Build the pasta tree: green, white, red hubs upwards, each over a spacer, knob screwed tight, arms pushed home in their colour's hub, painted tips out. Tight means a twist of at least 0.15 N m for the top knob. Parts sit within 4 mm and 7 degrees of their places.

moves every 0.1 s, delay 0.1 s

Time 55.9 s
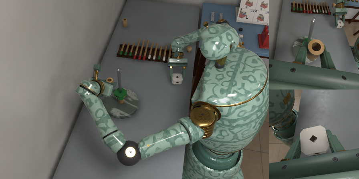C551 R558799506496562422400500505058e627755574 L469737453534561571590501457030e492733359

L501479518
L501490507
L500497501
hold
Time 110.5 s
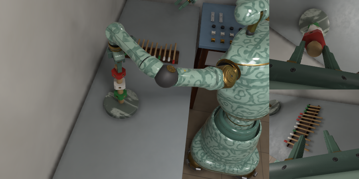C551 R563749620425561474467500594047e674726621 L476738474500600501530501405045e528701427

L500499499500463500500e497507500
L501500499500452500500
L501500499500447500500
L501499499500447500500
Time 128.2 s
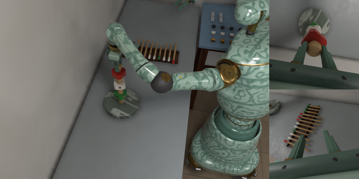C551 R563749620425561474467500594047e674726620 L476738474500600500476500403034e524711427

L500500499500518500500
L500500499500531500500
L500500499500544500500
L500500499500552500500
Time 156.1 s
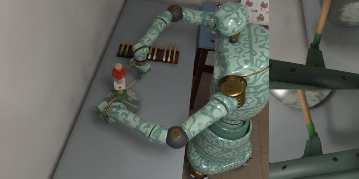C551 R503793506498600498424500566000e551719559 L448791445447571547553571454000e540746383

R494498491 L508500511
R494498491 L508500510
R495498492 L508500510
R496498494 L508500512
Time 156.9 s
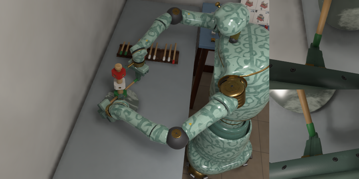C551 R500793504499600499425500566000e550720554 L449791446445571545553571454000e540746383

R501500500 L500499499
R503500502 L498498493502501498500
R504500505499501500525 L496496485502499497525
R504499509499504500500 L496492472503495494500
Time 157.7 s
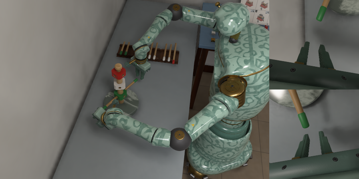C551 R503793510497600497431500573025e552719563 L448786429452575545569564467025e542742379

R507499528500518499500 L529476474505484485500
R506499525500516500500 L541473487504483485500
R505499520500513500500 L550472496504483485500
R503500513500509499500 L553472499504483485500
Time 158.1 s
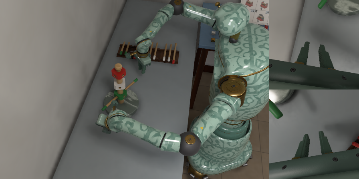C551 R506793522497600497452501588025e555718574 L460776416459582540588548491025e550735369

R502500507500505499500 L553472500503483485500
L553472500503482485500
R501499501500501500500 L553471502502482486500
L549471508502482486500
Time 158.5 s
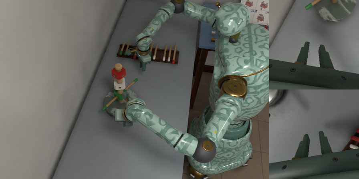C551 R507793526498600497461502592025e556718577 L483763416468588535594527519025e562730361

L544472516502482486500
L537474526501482487500
L530477532500484489500e484486510
L520482527500488492500
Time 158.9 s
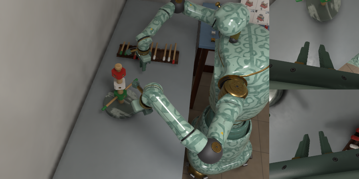C551 R507793526498600497461502592025e557718577 L502751422476592530588508546025e564726359

L513488517500492495500
L506495508
L502499503500500499500
hold
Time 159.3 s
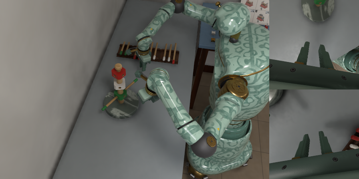C551 R507793526498600497461502592025e557718577 L508745430480594527582501557025e559723363

hold
L500499500500500500500
B500500494
B500500484
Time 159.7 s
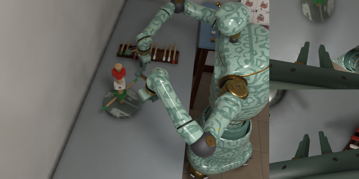C551 R507793526498600497462502592025e557718577 L508745431481594527582500557025e559723363

B500500473
B500500463
B500500453
B499500444
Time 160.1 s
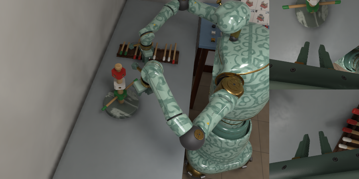C551 R512793539497600498470502596025e564718583 L504745444484594529587500549025e550723370

B499500436
B500500431
B500499428
B499499425
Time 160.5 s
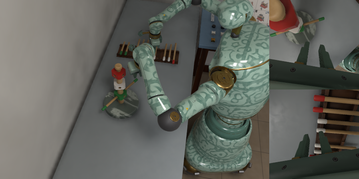C551 R527793564497600498490502600025e586718597 L500745472490594531595500530025e531723390

B499500424
B500500424
B500500427
B500500432
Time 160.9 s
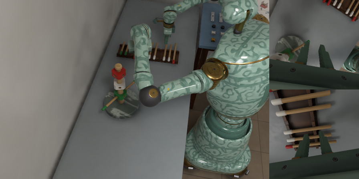C551 R550793589496600499514502599025e615718607 L502745506497594533600500507025e513722419

B499500437
B499500444
B500500453
B500500463
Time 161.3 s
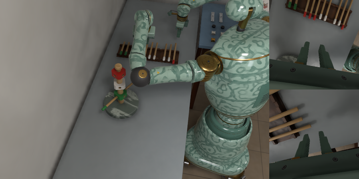C551 R572793604496600499532502595025e640718610 L509745532503594533599500488025e503722445

B500499474
B500499485
hold
hold
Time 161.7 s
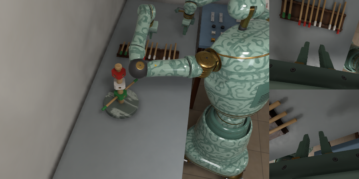C551 R581793609496600500539502592025e652718610 L514745542506594532598500481025e501722458

L498503507 B500500500
L495507517
L487515530
L479523539
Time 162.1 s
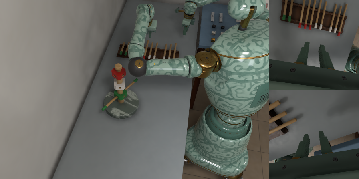C551 R581793609496600500539502592025e652718610 L512748547506594532598500481025e500723461

L474531539
L472538536
L472544531
L473548527
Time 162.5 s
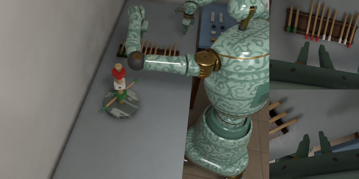C551 R581793609496600500539502592025e652718610 L500763564506595532598500481025e499727475

L473549526
L473550525501499501500
L473549524
L475545522
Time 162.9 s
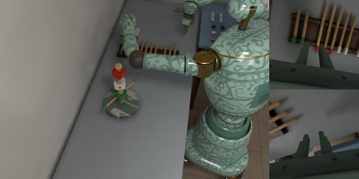C551 R581793609496600500539502592025e652718610 L488785575506595532598500482025e501736486

L482533516
L488521510
L494509505
L498502501
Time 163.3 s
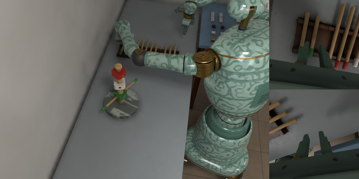C551 R581793609496600500539502592025e652718610 L481798582506595532598500482025e504742496

hold
hold
L501506500
L501514501
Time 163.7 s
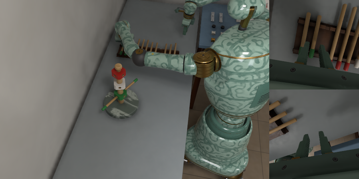C551 R581793609496600500539502592025e652718610 L480799582505595532598501482025e504743497

L501520501
L500523500
L500517499
L500509500
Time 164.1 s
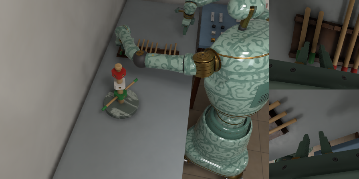C551 R581793609496600500539502592025e652718610 L481808582505595532598501482025e505747498

hold
hold
L500499499500500500475
hold
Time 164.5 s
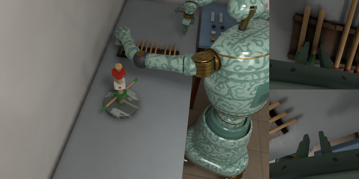C551 R581793609496600500539502592025e652718610 L481810582505595532598501482025e506748499

hold
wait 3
R503499501500502500500 L500496500
R506498504500505500500 L501490500
R511497508500509500500 L503477498
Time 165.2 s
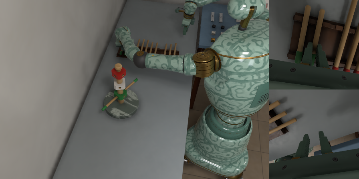C551 R581793610496600500540502592025e652718610 L480809582505595532598501482011e506748499

R517497511500512500500 L505466496
R523496514499517500500 L511457491
R526495517499521500500 L520452486
R529495519499522500500 L526451481
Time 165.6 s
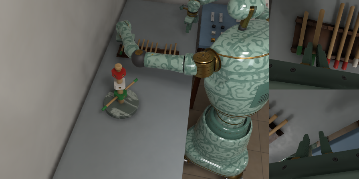C551 R588792614496600500557502582025e659717612 L483795580505594532598501482011e503741494

R530495521500523499500 L531453477
R530495521500524499500 L535458474
R530495520499524500500 L538464471
R530495520499523500500 L542471468
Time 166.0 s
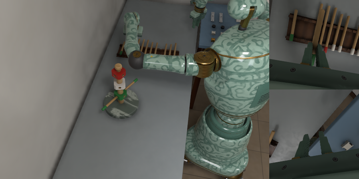C551 R601790623496600500582503557025e672716614 L496775571504594533598502482011e500733481

R530495520499523499500 L545478466
R529495520500523499500 L546488465
R527495519500522499500 L546498466
R523496516500518499500 L544510468
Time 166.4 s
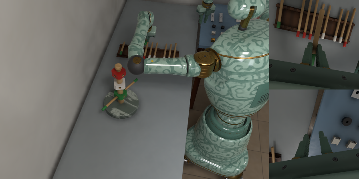C551 R615788632497600500597503524025e684716614 L515766556504594533598502482011e499730469

R519497512500514500500 L540518471
R512497508500510500500 L529517478
R507498505500506500500 L518511486
R503499502 L509506493
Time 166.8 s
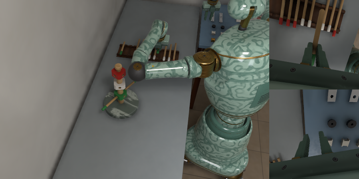C551 R623786638497600500600503501025e691717614 L531771544505594533598501482011e500732461

hold
hold
hold
B500500502
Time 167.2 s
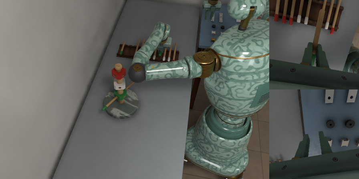C551 R624786639497600500600503499025e691717614 L534773543505594532598500482011e500732460

B501501508
B501502517
B502503527
R500499499 B503505536
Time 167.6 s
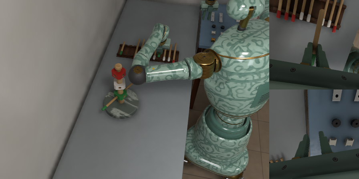C551 R617786638497600500600503503025e687717615 L531773539504594532599501486011e500732457

B503506543
L500500499 B504506550
B504507558
B504508564
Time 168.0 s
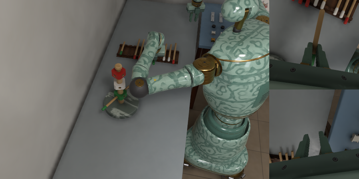C551 R592786632497600499598503517025e667717619 L521773522499594533600501500011e502732438

B505508569
B505509574
B505510576
B506510578
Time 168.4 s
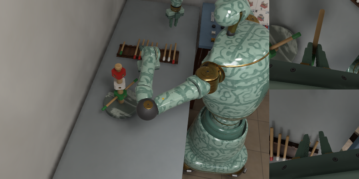C551 R556787617497600498592503538025e633717620 L510773493492594532598501522011e510732408

B506510579
B505510580
B505510577
B505509576
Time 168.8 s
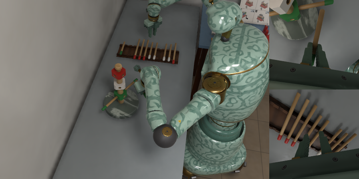C551 R520786591498600498580503560025e594717613 L506773460485594529589500545011e526732377

B505509572
B505509568
B505508563
B504507556
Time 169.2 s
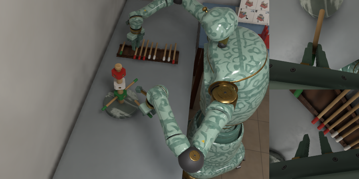C551 R495786560498600498565503576025e561716598 L510773429479594525577500563011e548732353

B504506550
B503505543
B502504534
B502503525
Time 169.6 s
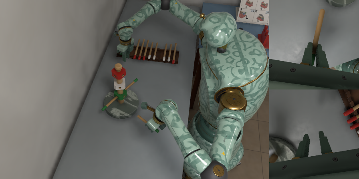C551 R482786537499600497553503585025e540716583 L516773410475594522567500574011e566732339

B502502516
B501501507
hold
hold
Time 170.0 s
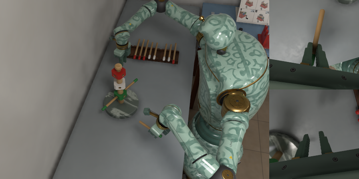C551 R478786531499600497550503587025e533716577 L518773405474594521564500577011e573732335

R500501507500505500500
R499504516500511500500
R498507531500520500500
R497510543500528499500
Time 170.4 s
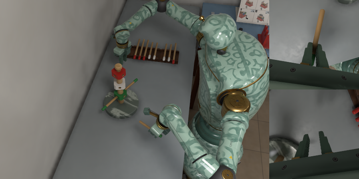C551 R478788536498600497560503580025e535717579 L518773405474594521564500577011e573732335

R496512551500534499500
R496514554500536499500
R496513555500537499500
R496513555501536499500
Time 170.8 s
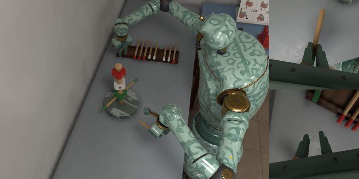C551 R477794559499600497592502539025e541722587 L518773405474594521564500577011e573732335

R495512552501534500500
R496511547500531500500
R498508534500523500500
R499505520501514500500
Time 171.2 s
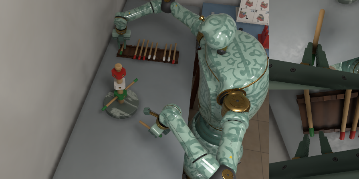C551 R475799581499600498599501490025e545727590 L518773405474594521564501577011e573732335

R499502509501506500500
hold
R500499500500500500500
hold
R500500500
R500506500
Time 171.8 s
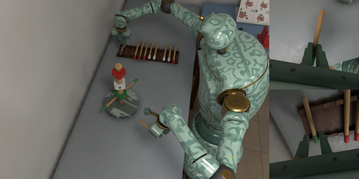C551 R475800585499600498598501481025e545728590 L518773405474594521564501577011e573732335

R500513500
R500520500
R500523500e495507496
R500518500
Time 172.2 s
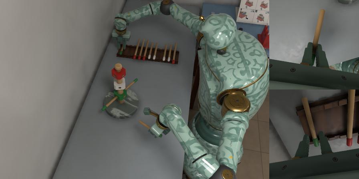C551 R475806585499600498598501481025e544730590 L518773405474594521564501577011e573732335

R500509500
R500503500
hold
hold
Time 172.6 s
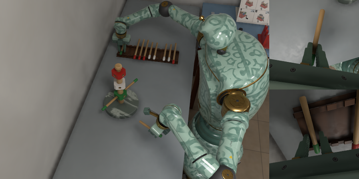C551 R474811585499600498598501481025e543732589 L518773405474594521564501577011e573732335

R501499500500500500475
hold
hold
hold
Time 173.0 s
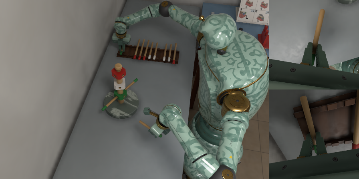C551 R475811585499600498598501481011e543732589 L518773405474594521564501577011e573732335

hold
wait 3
R500500499
hold
hold
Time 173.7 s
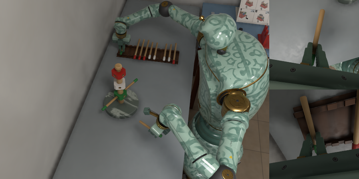C551 R475811585499600498598501481011e543732589 L518773405474594521564501577011e573732335

R500499500
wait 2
R500496500 L500500502501500499500
R500491500 L499501505503500499500
R500481498500498500500 L498503509505500498500
R499472495500494501500 L497505513507500496500
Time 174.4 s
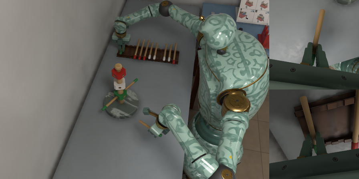C551 R474809585499600498598501481011e543731589 L517774406475594523564498577011e572733335

R497474488498484503500 L495507518510499494500
R495481481497473504500 L494508522512499493500
R493489474497464506500 L493509526514500492500
R492495469496459508500 L493509527514500491500
